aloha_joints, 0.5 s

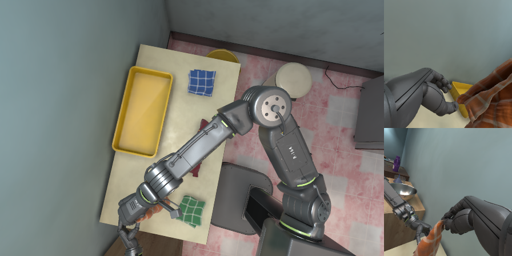R joints 119 47 -111 108 116 -25 14, 519 -34 366, 1 47 -88, 70 63 34, 0, tips 13 44 101, 19 46 107, 3 37 105, -11 38 102, -23 40 92. L joints 70 45 -99 92 47 12 106, 564 34 160, -8 -97 -24, -100 8 0, 29, tips 13 -19 104, 17 -60 106, 3 -60 105, -11 -61 102, -24 -63 92. Torso joints 717. Base. Camera 418 -282 995, 2 -7 -100, -96 -27 0
[1.215, 0.784, -1.722, 1.608, 0.829, 0.209, 1.850, 0.36, 0.013, -0.019, 0.104, 0.017, -0.060, 0.106, 0.003, -0.060, 0.105, -0.011, -0.061, 0.102, -0.024, -0.063, 0.092, 2.082, 0.819, -1.932, 1.893, 2.025, -0.443, 0.242, 0.00, 0.013, 0.044, 0.101, 0.019, 0.046, 0.107, 0.003, 0.037, 0.105, -0.011, 0.038, 0.102, -0.023, 0.040, 0.092, 0.717, 0.000, 0.000, 0.000]

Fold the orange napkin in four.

[1.156, 0.703, -1.711, 1.513, 0.840, 0.323, 1.863, 0.36, 0.013, -0.018, 0.104, 0.017, -0.060, 0.106, 0.003, -0.060, 0.105, -0.011, -0.061, 0.102, -0.023, -0.062, 0.092, 2.082, 0.819, -1.931, 1.893, 2.025, -0.443, 0.241, 0.00, 0.016, 0.063, 0.090, 0.016, 0.026, 0.097, 0.004, 0.031, 0.101, -0.011, 0.039, 0.102, -0.023, 0.041, 0.092, 0.717, 0.000, 0.000, 0.000]
